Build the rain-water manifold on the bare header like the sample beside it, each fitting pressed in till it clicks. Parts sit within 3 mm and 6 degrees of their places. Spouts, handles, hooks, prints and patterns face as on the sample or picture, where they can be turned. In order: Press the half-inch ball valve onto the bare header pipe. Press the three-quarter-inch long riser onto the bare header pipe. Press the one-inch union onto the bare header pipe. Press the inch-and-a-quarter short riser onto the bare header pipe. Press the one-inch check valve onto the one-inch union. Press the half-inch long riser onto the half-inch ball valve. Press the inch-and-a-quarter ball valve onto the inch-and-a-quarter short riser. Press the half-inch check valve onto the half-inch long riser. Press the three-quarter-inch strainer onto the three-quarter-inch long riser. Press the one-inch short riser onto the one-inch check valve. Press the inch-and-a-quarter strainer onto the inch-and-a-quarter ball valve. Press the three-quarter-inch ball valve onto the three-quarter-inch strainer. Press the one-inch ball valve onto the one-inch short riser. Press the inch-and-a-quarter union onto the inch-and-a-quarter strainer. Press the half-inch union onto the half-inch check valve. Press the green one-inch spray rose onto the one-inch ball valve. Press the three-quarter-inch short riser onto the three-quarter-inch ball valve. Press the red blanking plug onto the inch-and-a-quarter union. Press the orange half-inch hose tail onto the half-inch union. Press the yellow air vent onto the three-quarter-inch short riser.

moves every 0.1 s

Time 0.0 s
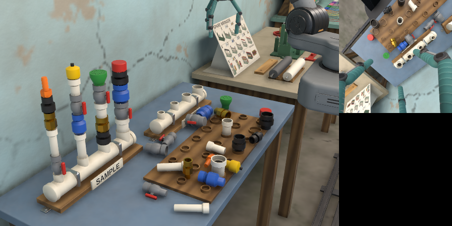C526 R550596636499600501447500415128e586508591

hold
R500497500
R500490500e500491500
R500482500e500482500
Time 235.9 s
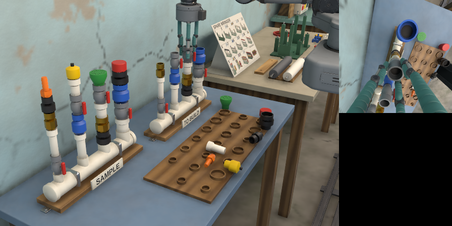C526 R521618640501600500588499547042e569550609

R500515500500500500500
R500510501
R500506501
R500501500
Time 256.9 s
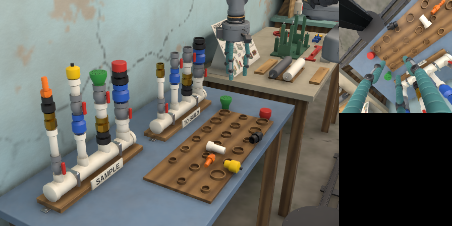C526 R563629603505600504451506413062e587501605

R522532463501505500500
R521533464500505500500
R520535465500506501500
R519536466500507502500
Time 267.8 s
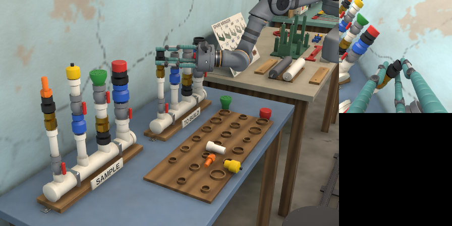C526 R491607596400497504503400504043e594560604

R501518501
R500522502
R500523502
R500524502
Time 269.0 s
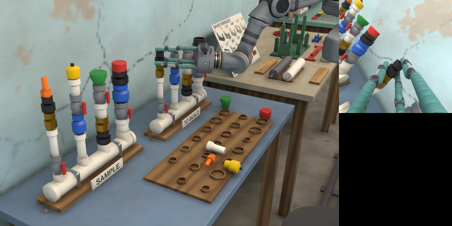C526 R490607596400495503505400504043e594562604

hold
R501503502499501499500
R502502504499501498500
R502502503
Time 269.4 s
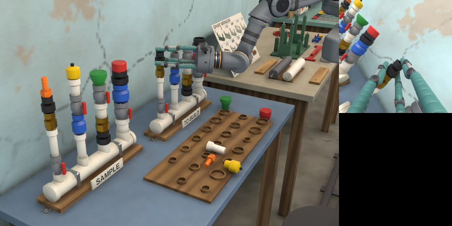C526 R490607596400496504505400505043e594561604

R502502502500500498500
hold
hold
hold
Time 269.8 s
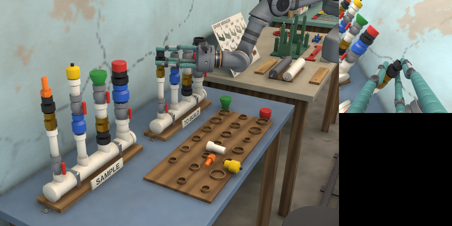C526 R491607597400496504504400505043e594560604

R500502500500500499514
hold
hold
hold
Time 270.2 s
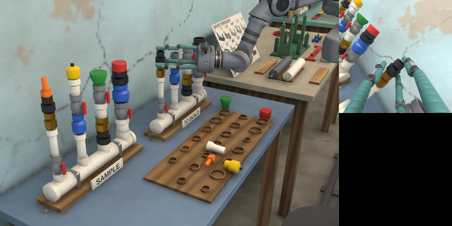C526 R491608597400497504503400506058e594560604

hold
hold
R501499500
R505500500
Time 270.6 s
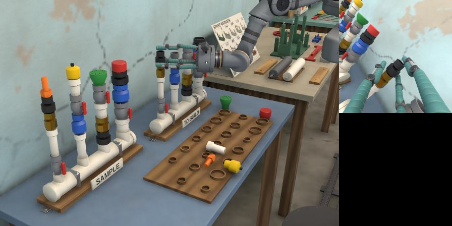C526 R491608597400497504503400505057e594560604

R512500500
R521500500500500498500
R527501501501500495500
R528503502501499490500
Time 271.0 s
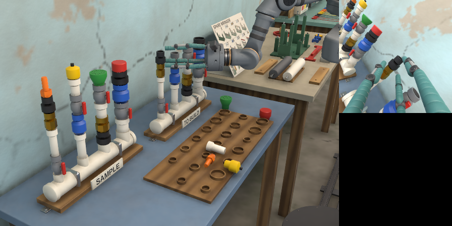C526 R501608597400503503497400505057e599555604

R525505504501498486500
R524507506501498484500
R524509507501498482500
R526511510500499481500
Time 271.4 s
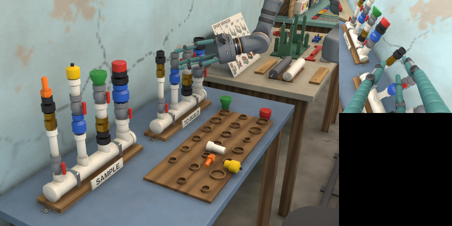C526 R511611599404527501473404504057e604539606

R527512512500499481512
R529514514500500481500
R530516517500501481500
R531518519499501481500
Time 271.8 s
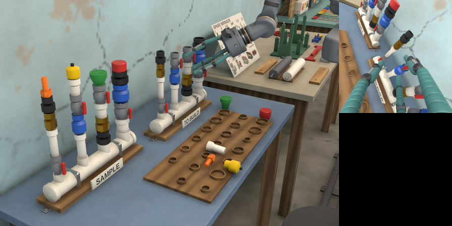C526 R524617605415552500448415506069e608525610

R531519521499501481500
R531521523499502481500
R530522524499503481500
R530523525499504482500
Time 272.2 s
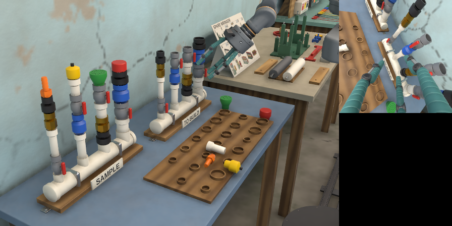C526 R538626614432573501427432511069e609518616

R529524527499504482500
R529525529499505482500
R527525529499505482500
R525526530499505482500
